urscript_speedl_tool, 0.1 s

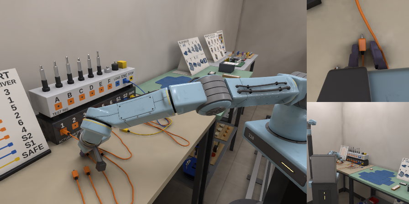R -240 448 555, -44 83 34, 61 0 79, 27. Base. Camera 1325, 0 41 91, 100 -1 0

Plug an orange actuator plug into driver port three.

speedl(in_tool([0.003, 0.001, -0.003, 0.00, 0.00, 0.00]), a=5)
rq_move(255)
set_base([0.000, 0.000, 0.00])
